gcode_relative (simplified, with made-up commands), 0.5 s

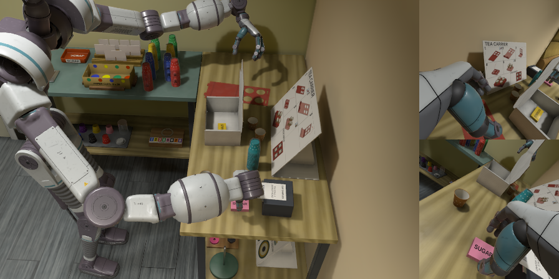R 734 -171 56, 0 2 -100, -7 100 2, 68, tips 21 14 153, 30 102 155, 5 102 155. L 700 557 213, -22 -67 -71, -95 31 0, 78, tips 22 -9 153, 30 -107 155, 6 -107 154. Base. Camera 737 -1114 1279, -9 71 -70, 99 12 0

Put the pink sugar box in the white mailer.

T1 G91 G1 X0.4 Y-2.4 Z-3.5 A0.2 B0.5 C0.2 S68.4
